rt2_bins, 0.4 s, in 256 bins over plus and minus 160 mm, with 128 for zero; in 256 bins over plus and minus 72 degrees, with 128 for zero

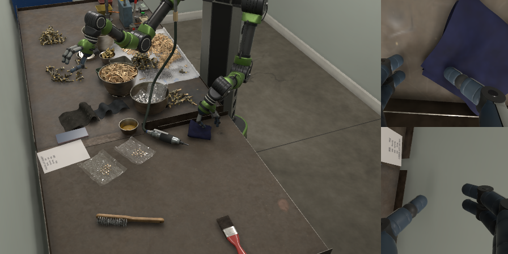R 827 -409 354, 89 -22 -39, 38 -9 92, 45, tips 0 -32 145, 12 31 146, -12 31 146. L 584 172 23, 0 0 -100, 71 -71 0, 52, tips 0 8 145, 12 -61 146, -12 -60 146. Camera 2031 684 1286, -71 -29 -64, -40 92 2

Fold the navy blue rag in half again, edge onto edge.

0 128 128 128 128 128 128 163 128 128 128 128 128 128 128 128 128 111 166 128 128 128 128 150 128 128 128 128 128 128 128 128 128
